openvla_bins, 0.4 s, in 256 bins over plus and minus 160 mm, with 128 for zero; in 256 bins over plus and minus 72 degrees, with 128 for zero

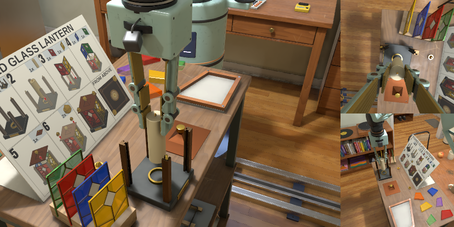R -30 10 693, 1 80 60, -89 -27 37, 36. Camera 1472, -1 -80 -60

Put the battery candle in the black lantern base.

128 151 146 128 128 128 0
